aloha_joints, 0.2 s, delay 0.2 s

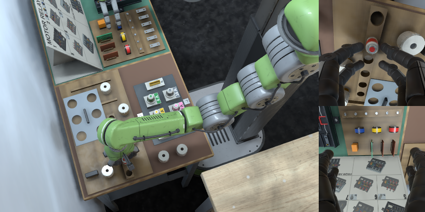R joints 22 -33 88 61 113 156 2, 415 -330 208, 0 0 -100, 0 100 0, 126, tips 18 -74 147, 18 74 147, -18 74 147, -18 -74 147. L joints -4 12 15 77 133 130 -33, 527 164 53, 0 0 -100, 98 18 0, 26, tips 19 21 147, 18 -21 146, -18 -21 146, -18 21 147. Torso joints 780. Base. Camera 513 488 1261, -13 -35 -93, -94 33 1
[-0.074, 0.201, 0.267, 1.343, 2.317, 2.276, -0.574, 0.21, 0.019, 0.021, 0.147, 0.018, -0.021, 0.146, -0.018, -0.021, 0.146, -0.018, 0.021, 0.147, 0.377, -0.576, 1.539, 1.063, 1.975, 2.718, 0.028, 1.00, 0.018, -0.074, 0.147, 0.018, 0.074, 0.147, -0.018, 0.074, 0.147, -0.018, -0.074, 0.147, 0.780, 0.000, 0.000, 0.000]

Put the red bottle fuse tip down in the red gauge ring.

[-0.074, 0.201, 0.267, 1.343, 2.317, 2.276, -0.574, 0.03, 0.019, 0.015, 0.147, 0.018, -0.016, 0.147, -0.018, -0.015, 0.146, -0.018, 0.014, 0.147, 0.377, -0.576, 1.539, 1.063, 1.975, 2.718, 0.028, 1.00, 0.018, -0.074, 0.147, 0.018, 0.074, 0.147, -0.018, 0.074, 0.147, -0.018, -0.074, 0.147, 0.780, 0.000, 0.000, 0.000]
